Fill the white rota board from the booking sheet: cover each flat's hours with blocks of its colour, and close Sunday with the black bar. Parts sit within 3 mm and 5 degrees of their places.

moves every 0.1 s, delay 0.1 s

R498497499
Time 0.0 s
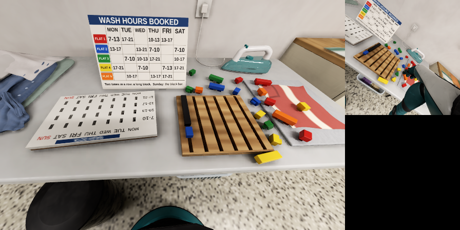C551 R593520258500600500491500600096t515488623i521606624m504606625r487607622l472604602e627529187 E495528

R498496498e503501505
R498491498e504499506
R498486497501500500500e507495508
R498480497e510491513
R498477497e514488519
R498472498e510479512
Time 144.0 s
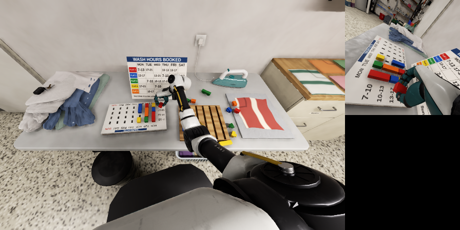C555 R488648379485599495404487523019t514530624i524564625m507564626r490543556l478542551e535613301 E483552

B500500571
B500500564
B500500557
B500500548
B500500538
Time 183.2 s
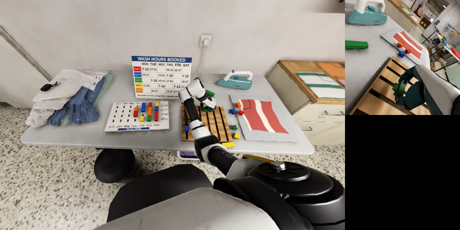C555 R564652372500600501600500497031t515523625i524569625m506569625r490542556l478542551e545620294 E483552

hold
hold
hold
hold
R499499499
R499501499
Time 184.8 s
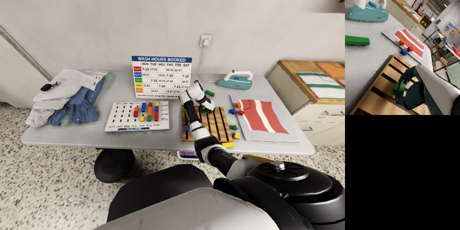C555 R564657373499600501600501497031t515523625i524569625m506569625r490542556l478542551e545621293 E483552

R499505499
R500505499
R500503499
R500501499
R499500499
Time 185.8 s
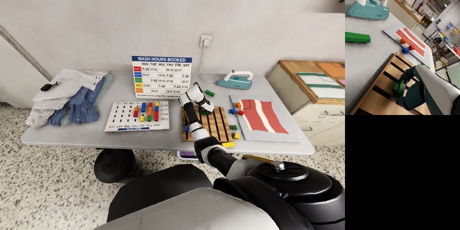C555 R564660373499600501600501497031t515523624i524569625m507569625r490543556l478542551e544621293 E483552

Rt500498500i500502500m500502500
Rt500497500i500504500m500504500
Rt500494500i500508500m500508500r500499502l500499501
R499499499i500507500r500497503l500499503
Rm500504500r500498506l500499503
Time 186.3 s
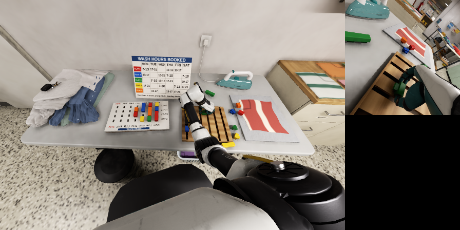C555 R564661373498600501600502497039t515519625i524573625m507574625r490543556l478541551e545621293 E483552

Rt500499500i500501500r500499504l501499505
R499492499
R499482499r500501504l500500503
R500474498504500499500l500500502
R500474495510500499500l500500502
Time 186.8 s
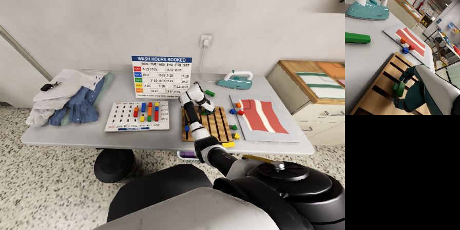C555 R563658373498600501600502497047t515516625i524577625m507578625r490540562l479540557e545621293 E483552

R499481492516500499500r500500502
R498488492519500499500
R499493492520500499500r500499501l500499501
R499496493519500499500
R499498493520500499500
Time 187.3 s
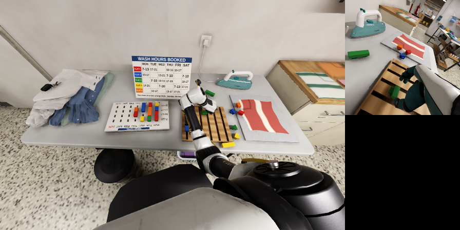C555 R563650371500597526600501497047t515516625i524577625m507578625r490541566l478539559e546627283 E483552

R499499493520501499500
R499500493518500499500
R499500494514500499500
R499500495510500500500
hold
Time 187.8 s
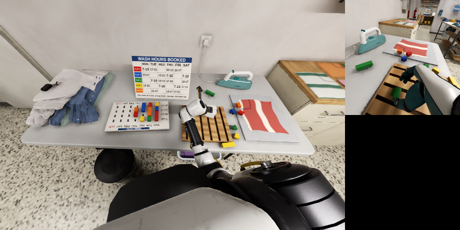C555 R563650370501585552600500497047t515516625i524577625m507578625r490540566l478539560e548632268 E483552

hold
hold
R500507502500499499500
R501515504500498499500
R502520505
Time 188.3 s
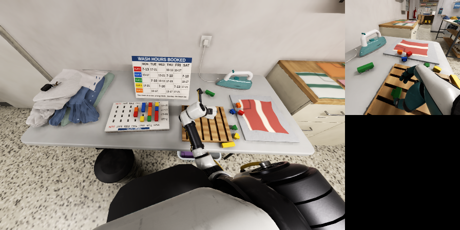C555 R563651369501582558600501498047t515516625i524577625m507578625r490540566l478539560e548632266 E483552

R501519505
R500515504
R499511503
R499505501
hold
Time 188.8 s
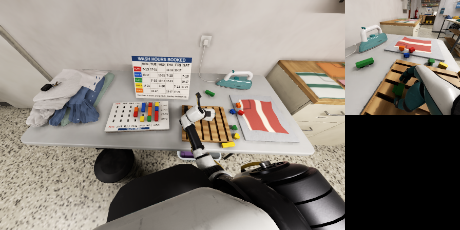C555 R564660372500582557600500499047t515516625i524577625m507578625r490540566l478539560e549632266 E483552

hold
Rt500506500i500495500m500495500
hold
Ri500495500m500495500
Rt500505500i500495500m500495500
Rt500505500i500495500m500495500
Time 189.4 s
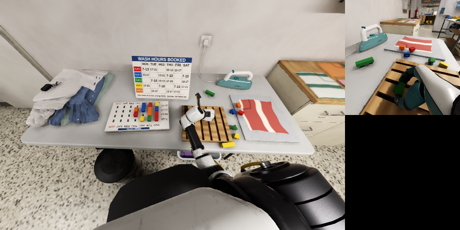C555 R564661372500582557600500499037t515521625i524572625m507573625r490540566l478539560e549632266 E483552

Rt500501500i500494500m500495500
Rt501504499i500498499m500498499
Rt501512497i499496498m499496498r500500498l501501498
Rt502520495i499494498m499494497r500500497
Ri499492498l501501497
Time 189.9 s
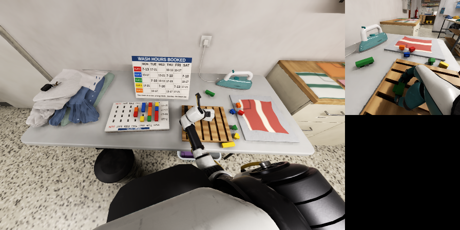C555 R564661372500582557600500499032t515522625i524569625m507570625r490540566l478539559e549632266 E483552

Rm500492498r500500497
Rt501517496i499491498r500500497l500500498
Rr500500497l500500498
Rr500500497l500500498
hold
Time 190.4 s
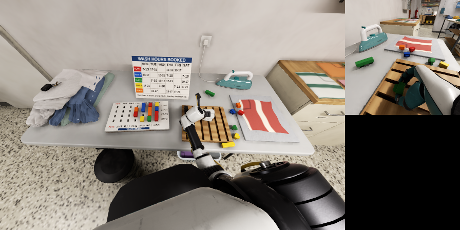C555 R564661372500582557600500499031t515524624i524570625m506570625r490540561l479540555e549632266 E483552

Rr500501497l500501498
R500492499
R500480500
R499474500498495500500r499501498l500501498
R498477501495489500500
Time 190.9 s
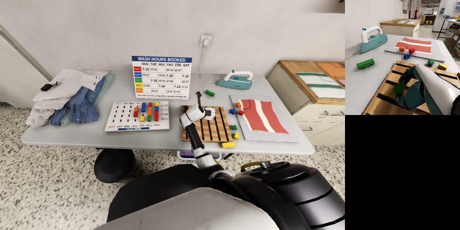C555 R564658372500582557600500499031t515524624i524570625m506570625r491541557l479541553e549632266 E483552

R498485501492484499500
R497490502491482498500r500502499
R497493502491481498500
R497494502491481498500
R497496501492482497500
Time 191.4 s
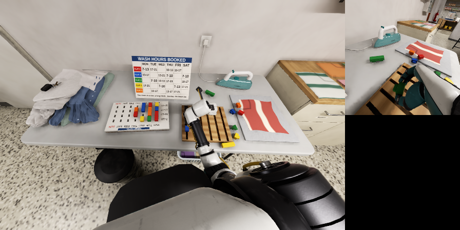C555 R562651373488589544596500527031t515524624i524570625m506570625r490543555l478542551e554632268 E483552

R497496502492482497500
R496497502492482496500
R496496502492481496500
R496498502493481495500
R496497502493482495500
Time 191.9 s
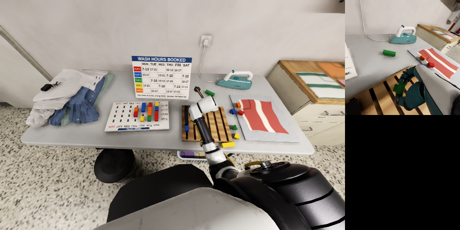C555 R561651373483595526583500556031t515524624i524570625m506570625r490543555l478542551e559630271 E483552

R496498502493482494500
R496498502494482494500
R496499501494482494500
R495499501495482493500
R495499501495481493500
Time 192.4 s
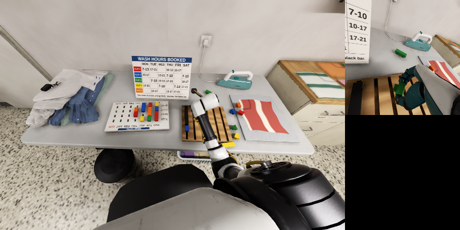C555 R559651374487599510562500579031t515524624i524570625m506570625r490543555l478542551e562629274 E483552

R495499501496481493500
R495499501496482492500
R495499501496482492500
R494499501497482491500
R495499501498481491500
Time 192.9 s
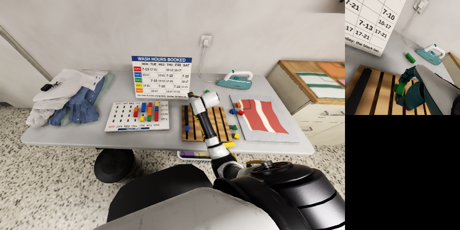C555 R557651374499600500534500594031t515524624i524570625m506570625r490543555l478542551e562628276 E483552

R494499500498481491500
R495499500499482492500
R494499500499482492500
R494500499500482491500
R494499500500481491500
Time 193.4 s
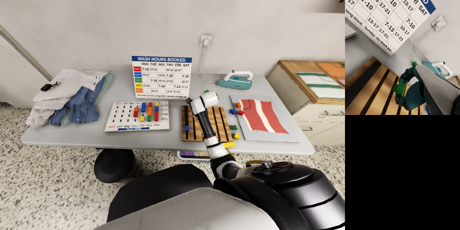C555 R555652375514599499503500600031t515524624i524570625m506570625r490543555l478542551e561628276 E483552

R495500499501481491500
R495499499502482491500
R495500498502482491500
R495500499502482492500
R495500499503481492500
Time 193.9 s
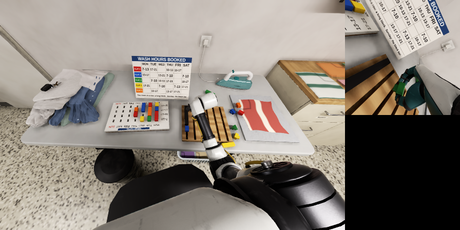C555 R554652375529595509471500596031t515524624i524570625m506570625r490543555l478542551e560629274 E483552

R496499499504482492500
R496500498504482492500
R496500498505482492500
R496500498505481493500
R496500498506481493500
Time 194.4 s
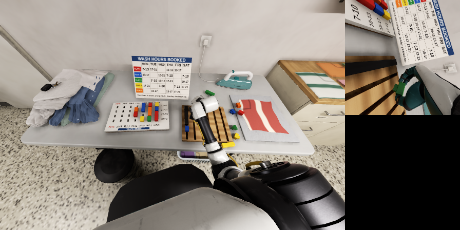C555 R552653376536590523445500584031t515524624i524570625m506570625r490543555l478542551e562630271 E483552

R496500498506482493500
R496500498506482494500
R497500499507482494500
R497500499507482495500t501517496m500491496
R497501498507481495500
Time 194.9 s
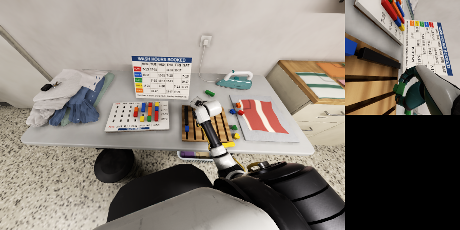C555 R550653376535582546420500560031t515524624i524570625m507570625r490543555l478542551e568630266 E483552

R497500498508481496500
R497501498508482496500
R497500499509482497500
R498500499509481497500
R498500499509481498500
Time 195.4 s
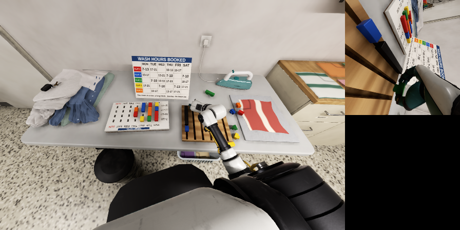C555 R549654377522572566405500532031t515523624i524569625m507569625r490543555l478542551e577628263 E483552

R498501499508482498500
R498501499508482499500
R498501499508482499500
R499500500507485500500
R499500500506488500500
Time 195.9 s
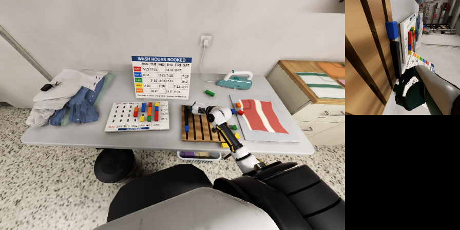C555 R547655377501561579400500502031t515523624i524569625m507569624r490543555l478542551e589622263 E483552

R499499500504492500500
hold
hold
hold
B500500499
B500500489
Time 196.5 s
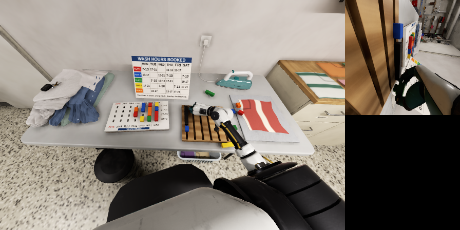C555 R547655377494557582400500492031t515523624i524569625m507569624r490543555l478542551e593619265 E483552

Rm499492498 B500500474
B500500463
B500500464
B500500478
hold
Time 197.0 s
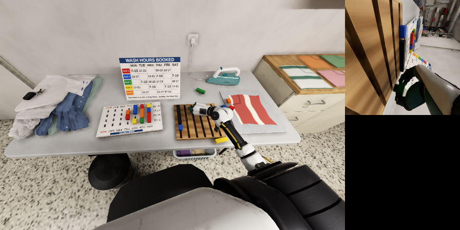C555 R547655377494557582400500492031t515524624i524569625m506570625r490543555l478542551e593619265 E483552

hold
B500500500
R500499500
R501500499500499501500
R501502499
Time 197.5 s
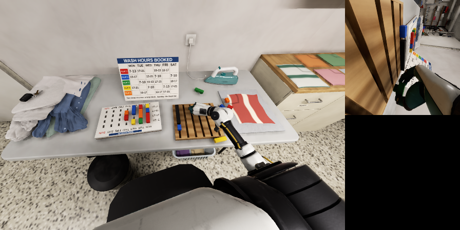C555 R547655377494558582400500492031t515524624i524569625m506570625r490543555l478542551e593619265 E483552

R500504499
R499505499500499500500
R499505500
R499505500
R499505499
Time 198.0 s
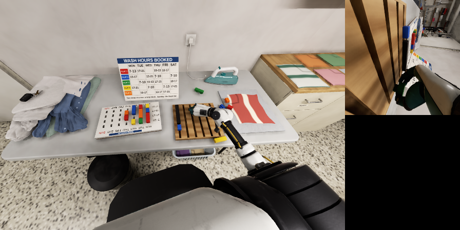C555 R547658377492557582400499491031t515524624i524569625m506570625r490543555l478542551e593619265 E483552

R500503499
R500502499
R499501499
R499501499
hold
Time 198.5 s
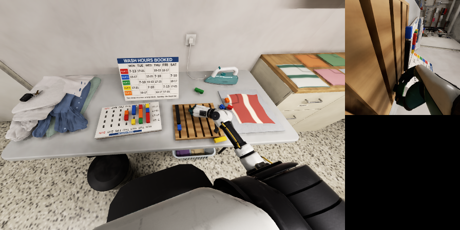C555 R547660377492557582400499491031t514524624i524569625m506570625r490543555l478542551e592620265 E483552

hold
Rt501514497i499493499m500493498
Rt500505499i500497499m500497499
R499499500t500499500i500501500m500501500
Rt500497500i500503500m500503500
Rt500496500i500505500m500505500
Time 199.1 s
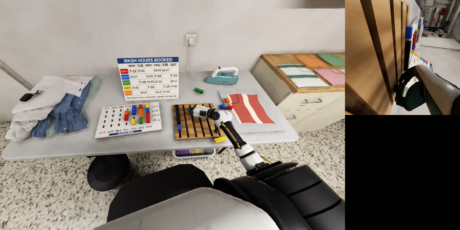C555 R547660377492557581400499491034t514522624i524570625m506571625r490543555l478542551e592620265 E483552

Rt500496500
Rt501497500i500503500m500503500r500499502l500499501
Rr500496503l500500503
R499497499r500499505l500499503
R500488495i500501500r500499504l501498506
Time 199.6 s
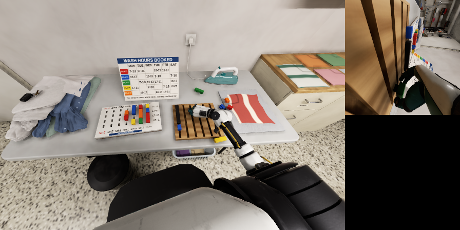C555 R547660377492557581400499491042t515518624i524575625m506576625r490541558l478541553e592620265 E483552

R500479491500501500500r500500507
R500476491498504500500r500499505l500500503
R498479493495507501500r500500504l500500502
R498483497493511501500
R497488499492513501500r500500501
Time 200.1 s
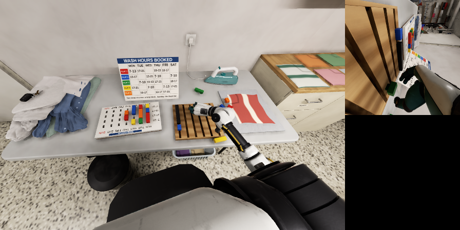C555 R547652374497561579400498497043t515518624i524576625m506576625r490540565l478540559e596618263 E483552

R497490500491515501500
R497492501490516502500
R498492502490518503500
R498493502490518503500
R498494503491518504500
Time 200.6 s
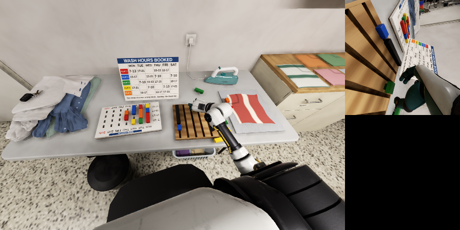C555 R548648374514573566403496525043t515518624i524576625m506576625r490540566l478539559e588623263 E483552

R498495503491517504500
R498496503491517505500
R498495503491517506500
R498496503491517506500
R499496503491517507500
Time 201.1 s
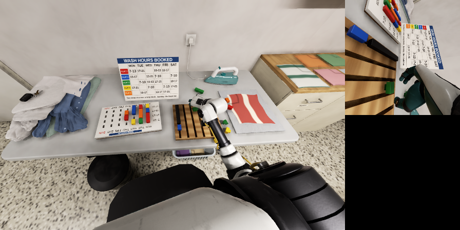C555 R548647375524584548415495552043t515518624i524576625m506576625r490540566l478539559e576627267 E483552

R499497503492517507500
R499497503493517507500
R499497503494517508500
R499497503494517509500
R500497504494517509500
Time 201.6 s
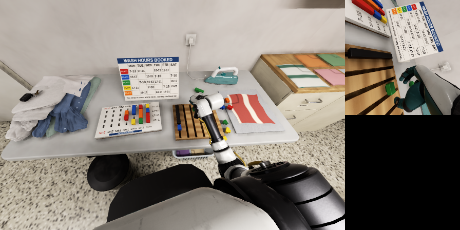C555 R547647376524593529435493575043t515518624i524576625m506576625r490540566l478539559e569628272 E483552

R500498503495517509500
R500497503496517509500
R500498502496517509500
R500498503497517510500
R501498503497517510500
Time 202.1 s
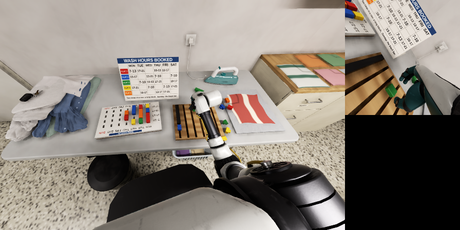C555 R547647378516597516458492590043t515518624i524576625m506576625r490540566l478539559e565628275 E483552

R501499503498517510500
R501498502498517510500
R500498501499514509500
R500498501500511507500
hold
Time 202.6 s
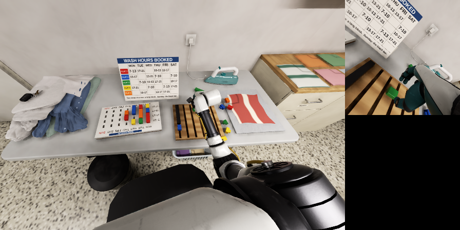C555 R548647379501600509488491599043t515518624i524576625m506576625r490540566l478539559e564628277 E483552

R499499499500503501500
hold
R499498499500500500500
hold
hold
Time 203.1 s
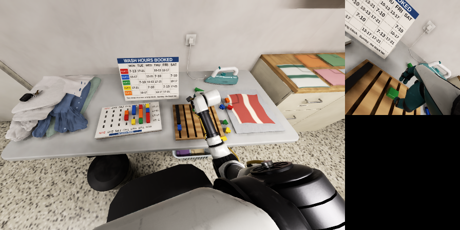C555 R547647379499600509493491599043t515518624i524576625m506576625r490540566l478539559e563628277 E483552

R500507499500499500500t500505500i500495500m500495500
R500516499500498500500
R500522498500498500500
R499520498t500502500i500499500m500499500
R499516498t501508499i500497500m500497499r500500498l501500499
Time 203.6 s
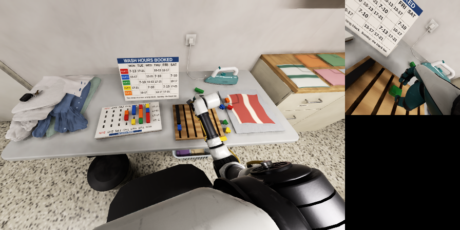C555 R548653379499600509490491599034t515522624i524571625m506571625r490540566l478539559e564628275 E483552

R499511499t500502500i500499500m500499500r499500500l501500500
R499506499t501507498i499496499m500496499r500500498l500500499
Rt500497501i500500501m500501501r500500501l500500501
Ri500501501
hold
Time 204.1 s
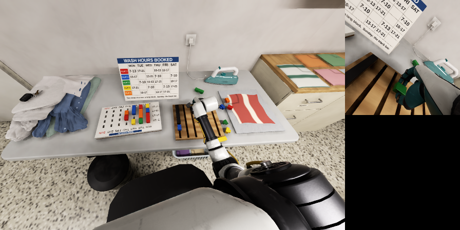C555 R547658379499600509490490599025t516528623i523568625m506568625r490540565l479539558e563629273 E483552

hold
Rt500506500i500493500m500495500
hold
Rt500506500i500493500m500494500
Ri500495500m500494500
Rt500502499i500497499m500499499
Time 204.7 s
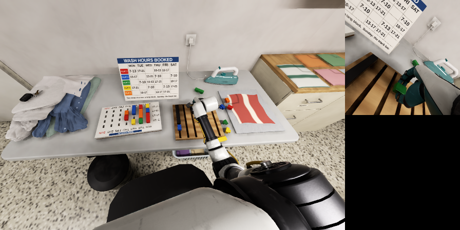C555 R547658379499600509490490599022t515528625i524564626m506565626r490540566l479539559e563629273 E483552

Rt500509497i499494498m500497498r500500499l500500499
Rt501516495i499493497m499495497r500500497l500500497
Rt502520494i499491497m499493497l501500497
Rr500500497
R500496499t502518495i498490497r500500497l501501498
